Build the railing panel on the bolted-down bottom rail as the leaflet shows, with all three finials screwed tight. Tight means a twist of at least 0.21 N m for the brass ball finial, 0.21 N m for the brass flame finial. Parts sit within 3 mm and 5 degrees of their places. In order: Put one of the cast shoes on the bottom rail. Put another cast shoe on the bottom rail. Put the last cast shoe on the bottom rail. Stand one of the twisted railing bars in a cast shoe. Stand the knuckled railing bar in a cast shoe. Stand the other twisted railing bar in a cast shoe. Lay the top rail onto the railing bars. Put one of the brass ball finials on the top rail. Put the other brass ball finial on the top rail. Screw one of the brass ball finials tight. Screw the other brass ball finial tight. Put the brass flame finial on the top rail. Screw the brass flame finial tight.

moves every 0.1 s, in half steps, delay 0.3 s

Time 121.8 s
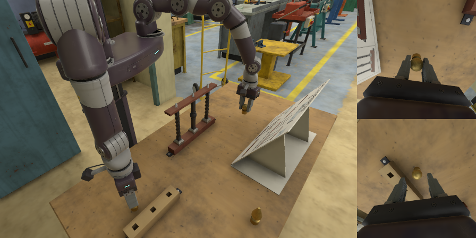C537 R455642337500600500458500591055e451515344 L577642456500600500426500567031e538531469

L448412489501452503500
L448414489499452502500
L446416488499452502500
L442418488501452503500
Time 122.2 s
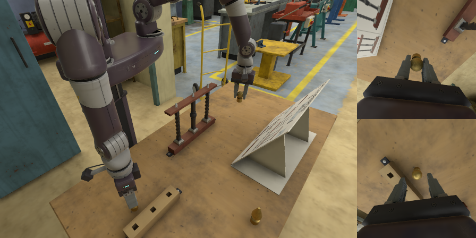C537 R455642337500600500458500591055e451515344 L565620454501600500405501533031e531504467

L440418487501452503500
L436422485499452502500
L431428483500452500500
L424436482500450500500
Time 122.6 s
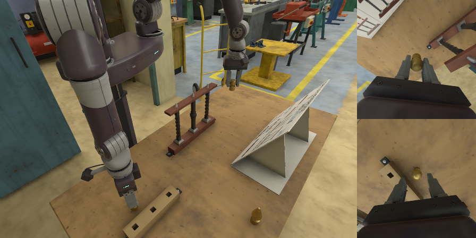C537 R455642337500600500458500591055e451515344 L553603450501600500400501496031e520486466

L419444479499450502500
L423456481501456503500
L434466484501464503500
L456476490499476502500
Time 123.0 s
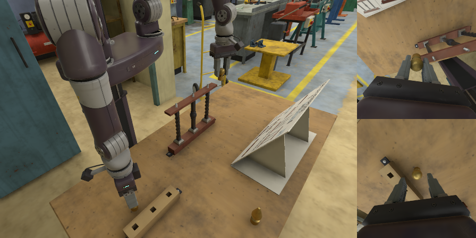C537 R455642337500600500458500591055e451515344 L537589446501600500408501460031e505473466

L481488498
L495496502
hold
hold
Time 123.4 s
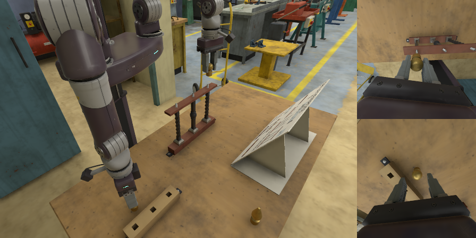C537 R454642337501600500458500591055e451515344 L527584443500600500417500444031e498468467

L498520504
L497540505
L498538504
L498526504
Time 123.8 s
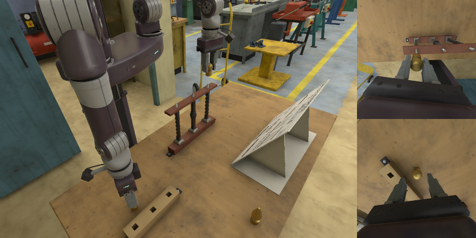C537 R455642337501600500458500591055e451515344 L527586443500600500417500444031e499470466

L498512504
hold
hold
hold
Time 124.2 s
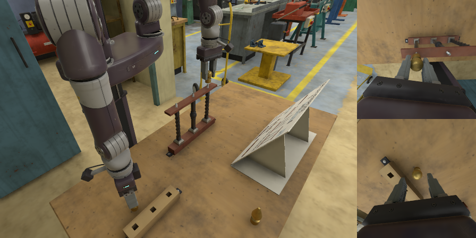C537 R455642337500600500458500591055e451515344 L527593443500600500417500444031e503474463

L499498502
L499502502
L499506502
L499508502
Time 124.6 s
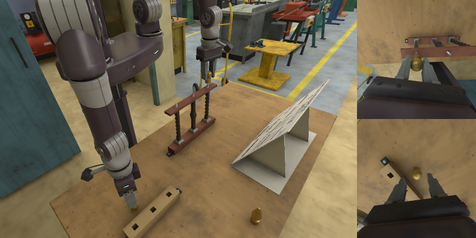C537 R455642337501600500458500591055e451515344 L527593443500600500417500444031e503474463

L498508504
L498506504
L498506504
L499506502
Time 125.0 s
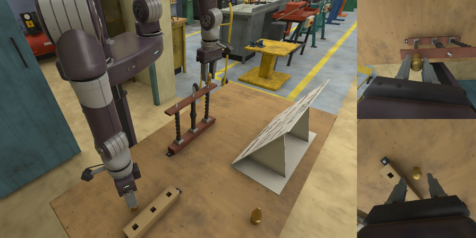C537 R455642337500600500458500591055e451515344 L527595443500600500417500444031e504475462

L499506502
L498506504
L498506504
hold
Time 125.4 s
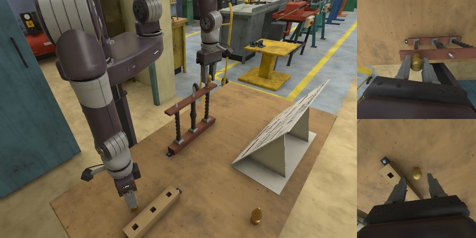C537 R455642337501600500458500591055e451515344 L527597443500600500417500444031e505476461

L498498504
hold
hold
hold
hold
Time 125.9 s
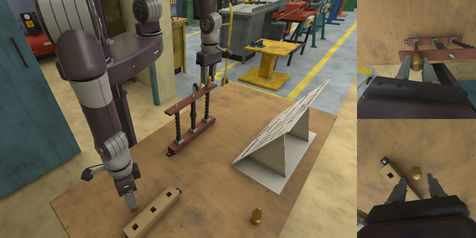C537 R455642337500600500458500591055e451515344 L527598443500600500417500444031e505477461

hold
R498516504
R498534504
R498540504
R499536502500500500493
R499528502
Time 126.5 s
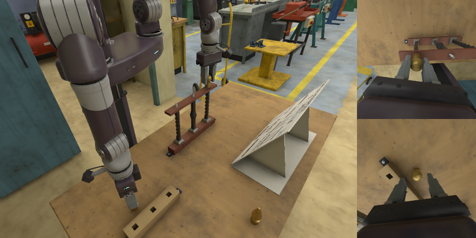C537 R454646337500600501458500591055e451519344 L527598443500600500417500444031e505477461

R499520502
R498510504
hold
hold
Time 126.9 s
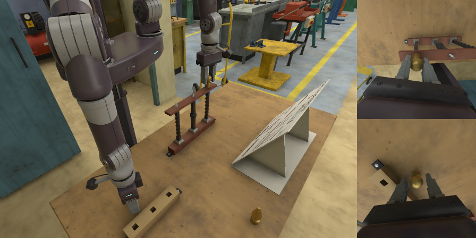C537 R454653337500600501458499591048e451526344 L527598443500600500417500444031e505477461

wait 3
R500498504
hold
R500496504
hold
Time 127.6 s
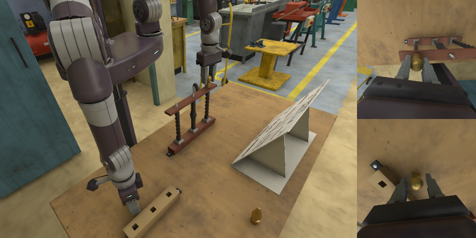C537 R454654337500600501458500591048e451527344 L527598443500600500417500444031e505477461

R499498502
hold
R499498502498500499460
R498498504498500499460
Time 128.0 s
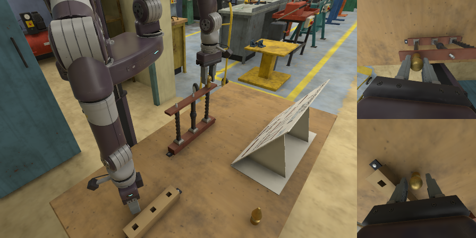C537 R455654337500600501458500591048e451527345 L527598443500600500417500444031e505477461

R498498504500500500469
hold
hold
hold
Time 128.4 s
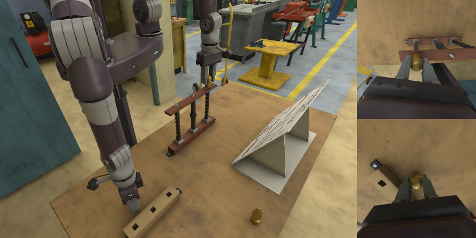C537 R455654337501600500458500591031e451527345 L527598443500600500417500444031e505477461

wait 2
Re504498491
Re509498482
Re510498478 Le500500500
R499492502500498500500e515494474 Le496502503
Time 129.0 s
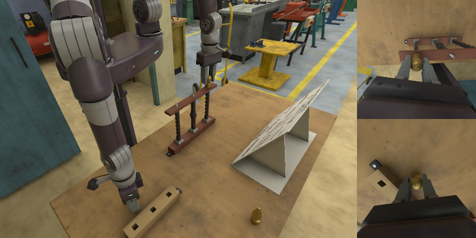C537 R455654337501600500458500591031e451527344 L527598443500600500417500444031e505477461

R499470511497486501500e513470486 Le496502503
R501442525497470501500
R511422543500454500500 L500498504500498500500
R520416556502440501500
